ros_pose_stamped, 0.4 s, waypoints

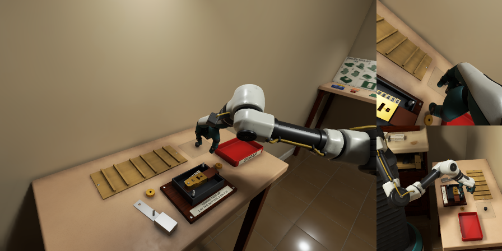R 417 -465 959, 0 -8 -100, 89 -45 4, 23, tips 15 21 124, 15 74 125, 6 44 74, -10 41 65, -22 39 58. Base. Camera 286 60 1313, 31 -82 -47, -91 -40 9
pose: {position: {x: 0.4168, y: -0.4655, z: 0.9587}, orientation: {x: 0.852, y: 0.522, z: -0.020, w: 0.033}}
gripper: {position: 0.0232}
thumb: {thumb_x: 0.0147, thumb_y: 0.0205, thumb_z: 0.1239}
index: {index_x: 0.0153, index_y: 0.0736, index_z: 0.1253}
middle: {middle_x: 0.0062, middle_y: 0.0438, middle_z: 0.0737}
ring: {ring_x: -0.0099, ring_y: 0.0410, ring_z: 0.0648}
little: {little_x: -0.0216, little_y: 0.0394, little_z: 0.0584}
base: {forward: 0.0000, left: 0.0000, turn_left: 0.000}

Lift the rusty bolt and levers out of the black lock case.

pose: {position: {x: 0.3825, y: -0.4015, z: 0.9317}, orientation: {x: 0.851, y: 0.523, z: -0.035, w: 0.037}}
gripper: {position: 0.0230}
thumb: {thumb_x: 0.0148, thumb_y: 0.0199, thumb_z: 0.1240}
index: {index_x: 0.0152, index_y: 0.0740, index_z: 0.1253}
middle: {middle_x: 0.0061, middle_y: 0.0444, middle_z: 0.0734}
ring: {ring_x: -0.0099, ring_y: 0.0405, ring_z: 0.0662}
little: {little_x: -0.0208, little_y: 0.0395, little_z: 0.0597}
base: {forward: 0.0001, left: 0.0001, turn_left: 0.000}
